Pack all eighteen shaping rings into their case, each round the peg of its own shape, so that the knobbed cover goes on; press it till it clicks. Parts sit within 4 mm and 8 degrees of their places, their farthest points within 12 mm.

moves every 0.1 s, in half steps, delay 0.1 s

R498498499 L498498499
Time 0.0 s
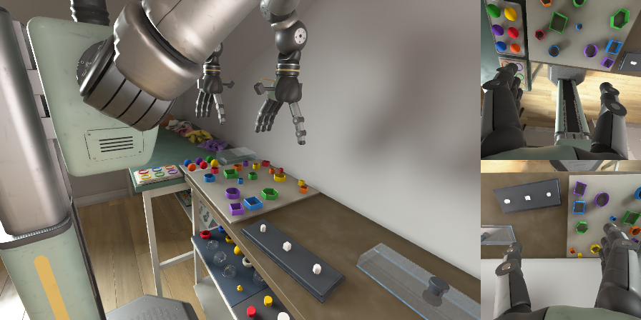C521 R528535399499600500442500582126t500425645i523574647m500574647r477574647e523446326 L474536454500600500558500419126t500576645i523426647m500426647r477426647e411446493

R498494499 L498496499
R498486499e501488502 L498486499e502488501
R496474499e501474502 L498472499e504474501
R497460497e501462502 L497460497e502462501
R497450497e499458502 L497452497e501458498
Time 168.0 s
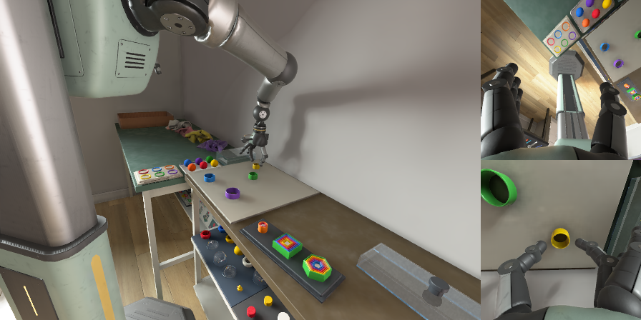C521 R523597498498600502441497580046t500467645i523603629m500531647r477599632e528493430 L405497472500600500597500476126t500576645i523426647m500426647r477426647e331408460

R498516497
hold
hold
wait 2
Rt500503500m500496499r500503497
Rt500506500m500494499
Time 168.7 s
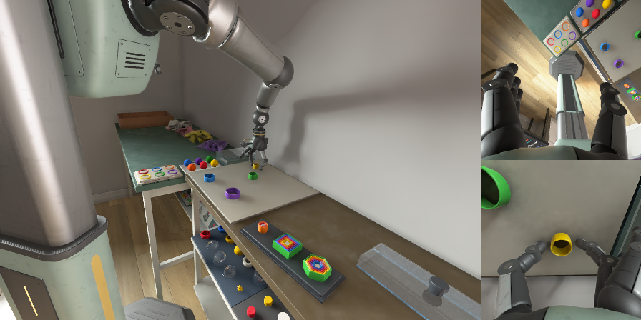C521 R523601498499600502441498580046t500468645i523603629m500531647r477599632e527496430 L405497472500600500597500476126t500576645i523426647m500426647r477426647e331407460

Rt500510500m500495500
Rt500504500m500496500
Rt500504500m500496500
Rt500503500m500495500
Ri500499501m500497499
Rt500505499i500497503m500492498r500502498
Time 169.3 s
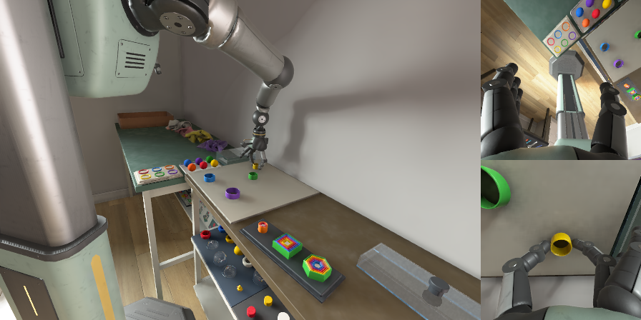C521 R523601498499600502441498580032t500475645i523603629m500524646r477598633e527496430 L405497472500600500597500476126t500576645i523426647m500426647r477426647e331407460

Rt500508497i500494505m500488496r500498502
Ri500494505r500495504
R499488498t500509497i500494505m500488496r500494504
R499470498t500508498i500494505r500495504
R498456487i500493505r500495503
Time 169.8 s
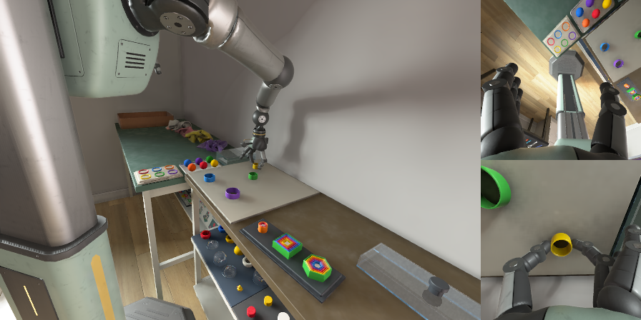C521 R523600498499600502441498580029t500477644i523596634m500523646r477593637e527495430 L405497472500600500597500476126t500576645i523426647m500426647r477426647e331408460

R498452468i500493505r500494504
R500458441i500493504
R499470415i500494504r500495503e558484431
R500482397e557486422
R499488393i500495503r500498501e550488420
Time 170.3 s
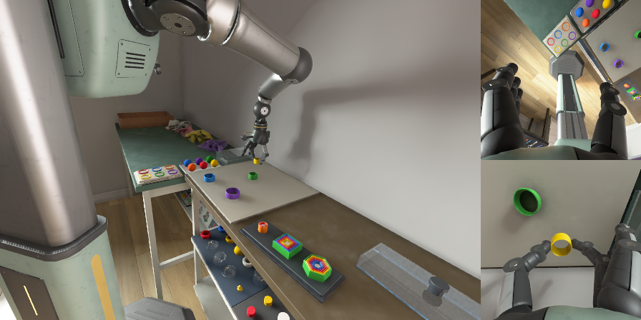C521 R523590486499600502441498580029t500476644i523587641m500523646r477586642e539490418 L404497472500600500597500476126t500576645i523426647m500426647r477426647e331408460

R498492394500498500500i500498501r500498501e543488419
R496496395e535488422
R496498395e531486423
R498500394i500499500r500498501
R497500392498498501500
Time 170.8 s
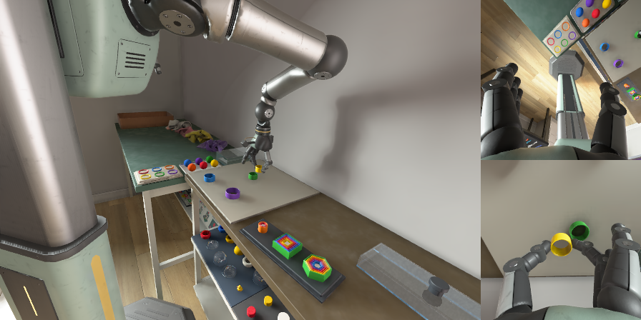C521 R523589457499600503440497580029t500476644i523584643m500523646r477583643e551486395 L405497472500600500597500476126t500576645i523426647m500426647r477426647e331408461

R495498393i500498501
R494498396i500497501
R494498396
R494498396500498500500
R495498393i500498501r500499500
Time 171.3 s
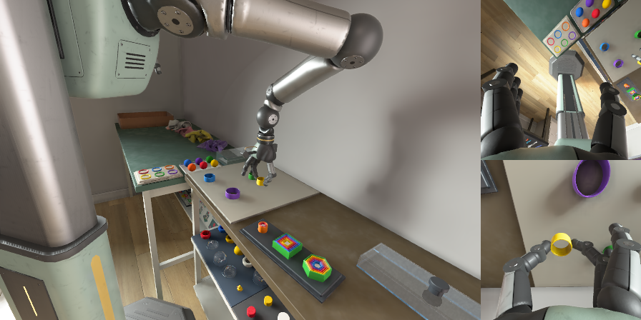C521 R522589429499600502440498580029t500476644i523580644m500523646r477582644e556480373 L405497472500600500597500476126t500576645i523426647m500426647r477426647e331408460

R492498393
R492500396
R493500395r500498501
R492500393498498501500
R492500400
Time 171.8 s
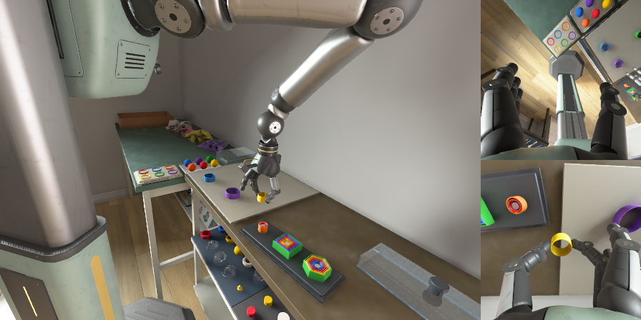C521 R520589403499600502439497579029t500476644i523578645m500523646r477581644e555468352 L405497472500600500597500476126t500576645i523426647m500426647r477426647e331408461

R493500416e484460453
R495502437e487472465
R496506464e494490483
R498508482500498500500
R497506492
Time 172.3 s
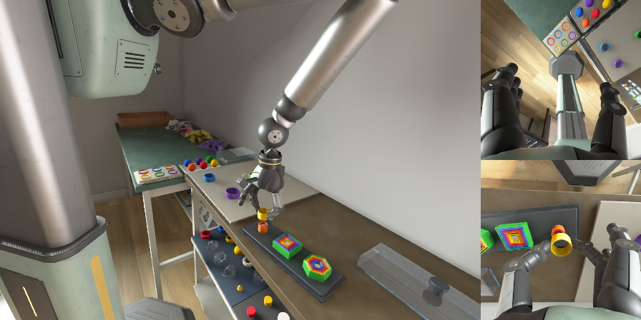C521 R519589381498600502438498579029t500476644i523578645m500523646r477579645e551459341 L405497472500600500597500476126t500576645i523426647m500426647r477426647e331408461

hold
R496500498
hold
hold
hold
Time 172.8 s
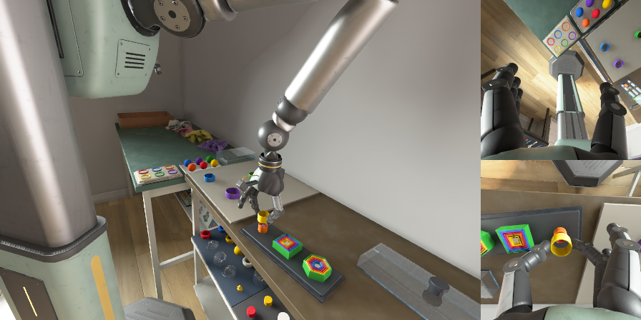C521 R519591380498600502438497578029t500476644i523578645m500523646r477579645e551459341 L405497472500600500597500476126t500576645i523426647m500426647r477426647e331408461

hold
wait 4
R497510499
R499520498501500497500
R499520498
R499516498
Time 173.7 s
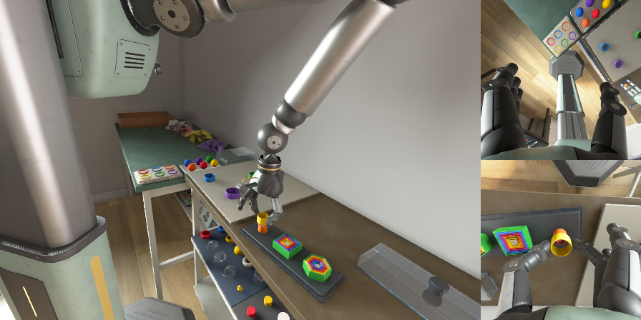C521 R519592380498600502438498578029t500476644i523578645m500523646r477579645e552461343 L405497472500600500597500476126t500576645i523426647m500426647r477426647e331408461

R499518498
R499520498
R499520498
R499520498
R499512498
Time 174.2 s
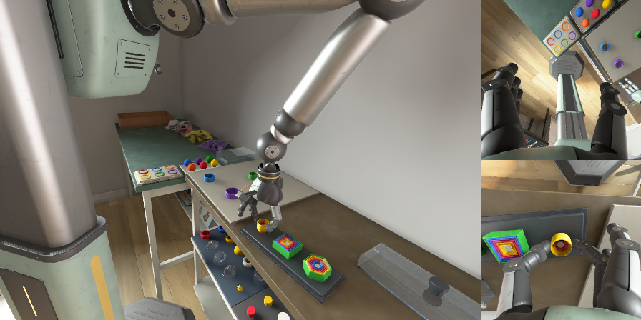C521 R519599380499600502438498578029t500476644i523578645m500523646r477579645e553465346 L405497472500600500597500476126t500576645i523426647m500426647r477426647e331408461

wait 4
Rt500504499m500494499
Rt500499500m500499500
Rm500501500
Rt500499500
Rt500499500m500501500
R497496499t500498500m500501500
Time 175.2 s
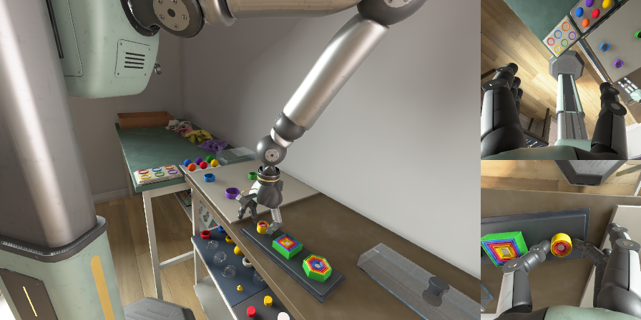C521 R519600380499600502438498578031t500475644i523578645m500524646r477579645e553466347 L405497472500600500597500476126t500576645i523426647m500426647r477426647e331408461

R497480499t500494500i500502499m500505500r500502499
R498462504t500490500i500513493m500509500r500512493
R499456524t500490500i500516491r500514492
R502458551500502500500i500516490r500515491
R506468579500502500500i500513491r500513491
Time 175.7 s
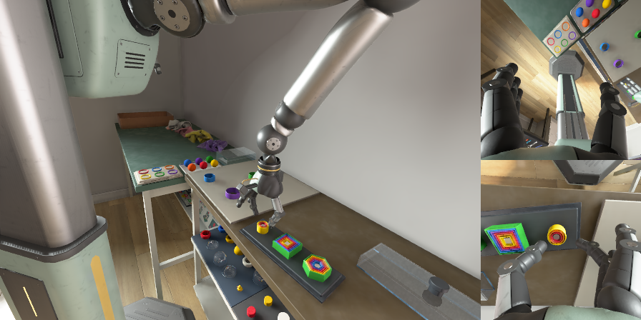C521 R519593383499600502438498578049t500466644i523590639m500533646r477590639e552462345 L405497471500600500597500476126t500576645i523426647m500426647r477426647e331408461

R506478601i500509493r500510492
R504488612500502500500i500506495
R501494612
R498496611i500503497r500503497
R497498609
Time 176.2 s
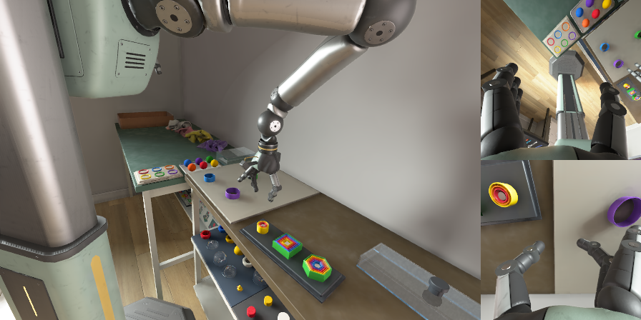C521 R521589412499600502439498579052t500464644i523600632m500534646r477600632e555472358 L405497472500600500597500476126t500576645i523426647m500426647r477426647e331408461

R495498610500502500500
R494498611i500504496r500504496e495534594
R492498613
R492498613502502499500
R490500609
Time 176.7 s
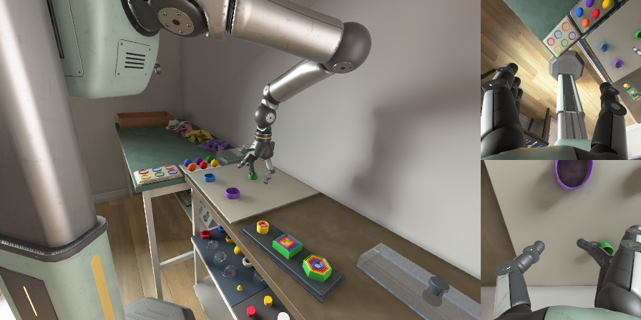C521 R521589442498600502440498580052t500464644i523600631m500534646r477600632e554483382 L405497472500600500597500476126t500576645i523426647m500426647r477426647e331408461

R488502606
R487506594
R489508574500500500500
R491512549
R495516525502502499500
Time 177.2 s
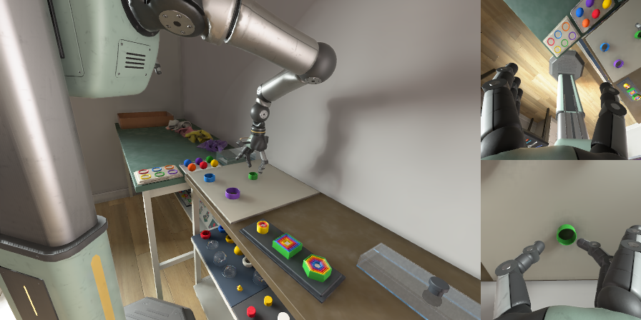C521 R518591467498600501440498580052t500464644i523600631m500534646r477600632e547490404 L405497472500600500597500476126t500576645i523426647m500426647r477426647e331408461

R498512508
hold
hold
hold
hold
R495506496e497498507
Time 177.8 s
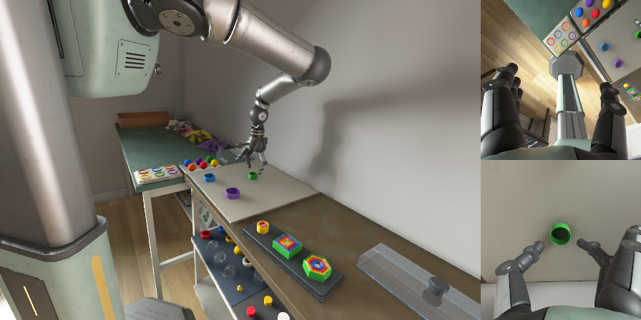C521 R518593470499600502441498581052t500464644i523600631m500534646r477600632e545491407 L405497472500600500597500476126t500576645i523426647m500426647r477426647e331408460

R494516494
R495522496
R496524498
R497522499
R497520499
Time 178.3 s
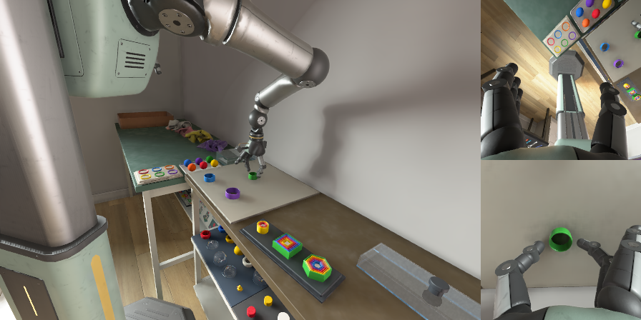C521 R518598469499600502441498581052t500464644i523600631m500534646r477600632e544493408 L405497472500600500597500476126t500576645i523426647m500426647r477426647e331407461

hold
R499502498
hold
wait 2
Rt500503501i500503498m500497501r500503497
Rt500506501m500494501
